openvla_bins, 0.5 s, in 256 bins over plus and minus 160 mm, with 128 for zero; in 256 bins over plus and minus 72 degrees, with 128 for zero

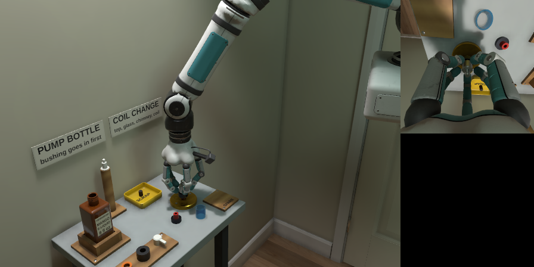R -51 149 1057, 2 90 43, -100 3 0, 29, tips 0 -22 147, 22 -7 146, 13 18 147, -13 18 146, -21 -7 147. Camera 641, -3 -90 -43

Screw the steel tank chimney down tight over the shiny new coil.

128 128 128 125 36 84 47 128 128 128 128 128 128 128 128 128 128 128 128 128 128 128
